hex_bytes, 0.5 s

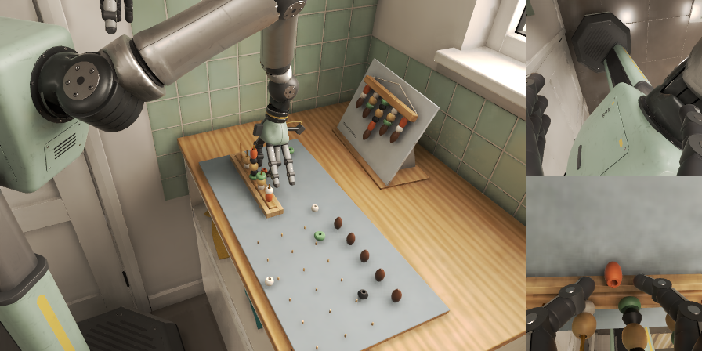R 9 681 887, -19 97 -15, 49 -4 -87, 37, tips 0 -29 145, 23 103 129, 0 27 147, -23 100 131. L -282 247 783, -10 98 -19, 23 -16 -96, 126, tips 0 76 145, 23 -74 147, 0 -74 147, -23 -74 147. Camera 728, 1 63 78, 100 -1 0

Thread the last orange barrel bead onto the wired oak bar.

8317FC89F800800800FE08008907E78007C582D80073F7DC8007D681B800800800800800800000800800800800800800800800800800800800
